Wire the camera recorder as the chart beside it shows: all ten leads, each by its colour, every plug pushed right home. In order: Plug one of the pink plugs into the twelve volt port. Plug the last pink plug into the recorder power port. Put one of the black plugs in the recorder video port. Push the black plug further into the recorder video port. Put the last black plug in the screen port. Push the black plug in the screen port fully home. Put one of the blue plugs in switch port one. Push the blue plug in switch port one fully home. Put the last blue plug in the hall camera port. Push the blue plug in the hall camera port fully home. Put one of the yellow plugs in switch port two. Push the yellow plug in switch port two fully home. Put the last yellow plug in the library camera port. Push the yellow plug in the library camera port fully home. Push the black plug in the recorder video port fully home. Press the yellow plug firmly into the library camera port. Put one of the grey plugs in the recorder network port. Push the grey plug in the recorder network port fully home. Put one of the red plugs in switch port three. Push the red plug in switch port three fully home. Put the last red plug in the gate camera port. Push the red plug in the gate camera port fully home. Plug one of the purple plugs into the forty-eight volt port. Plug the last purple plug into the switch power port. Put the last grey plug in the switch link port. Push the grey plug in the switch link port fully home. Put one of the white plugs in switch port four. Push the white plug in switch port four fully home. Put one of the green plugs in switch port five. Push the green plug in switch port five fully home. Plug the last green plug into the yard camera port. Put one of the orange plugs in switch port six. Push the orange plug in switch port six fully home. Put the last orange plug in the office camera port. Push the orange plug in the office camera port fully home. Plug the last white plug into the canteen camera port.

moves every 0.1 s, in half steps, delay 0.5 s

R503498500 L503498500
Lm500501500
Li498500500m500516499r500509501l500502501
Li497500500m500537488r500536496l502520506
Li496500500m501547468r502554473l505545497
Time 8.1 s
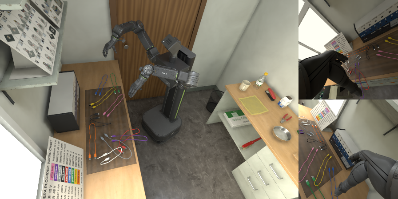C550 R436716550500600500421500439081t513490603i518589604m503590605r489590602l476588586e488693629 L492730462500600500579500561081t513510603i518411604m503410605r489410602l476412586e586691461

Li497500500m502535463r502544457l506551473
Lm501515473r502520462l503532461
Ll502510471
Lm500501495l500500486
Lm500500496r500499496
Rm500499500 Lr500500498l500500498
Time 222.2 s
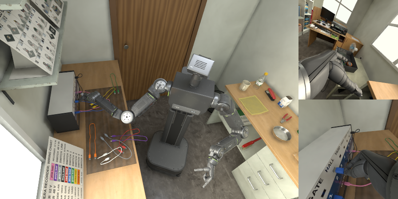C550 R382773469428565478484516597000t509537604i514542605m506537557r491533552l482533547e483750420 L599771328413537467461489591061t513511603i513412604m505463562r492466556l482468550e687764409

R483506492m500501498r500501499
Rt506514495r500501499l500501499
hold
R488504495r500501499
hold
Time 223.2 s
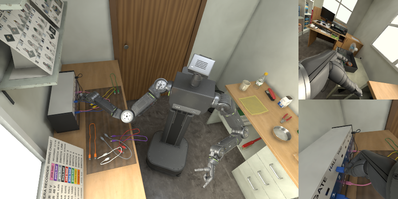C550 R380772467428566478484515598000t508540604i514543605m505538553r492536547l481535543e482749420 L599771328413537467461489591061t513511603i513412604m505463562r492466556l482468550e687764409

R512494505i497516502m500500505r500499503
R519486509i497514501m500500505r500500502l500500503
R535468512i498505500m500500502r500500502
R550450516i499501500m500500501l500500501
R566432519m500500501
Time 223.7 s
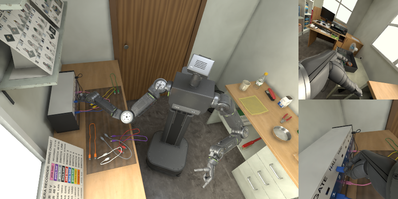C550 R381772467428565478484515597000t510534604i516543603m505537556r492534552l482534545e483749420 L598771328413537467461489591061t513511603i513412604m505463562r492466556l482468550e687764409

R573424520
R566432522i500499500
R552446517
R530466511
R516484506
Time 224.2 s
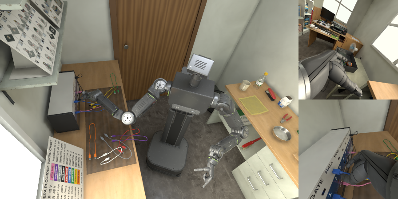C550 R388765470428565477484516597013t513522604i512558605m506537561r492534555l482533550e486749416 L598771328413537467461489591061t513511603i513412604m505463562r492466556l482468550e687764409

hold
hold
hold
hold
hold
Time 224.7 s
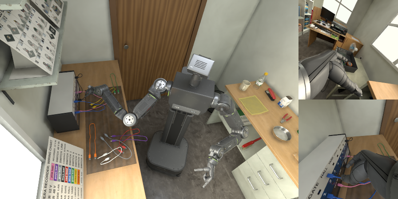C550 R397756472428565477484516597013t513522604i512557605m506537562r492534555l482533550e487748413 L599771328413537467461489591061t513511603i513412604m505463562r492466556l482468550e687764409

R504500504501496501500t500505500i500495500
R506506508503492500500
R512520522506484500500i501495500
R522538539507480498500t500504500i501495500
R533560559508476500500t500504500i501495500e514562550
R544578574508474500500t500504500i500495500e520574564
R551590587508474500500t500504500i500495500e527582575
R554596592508476500500t500504500i501495500
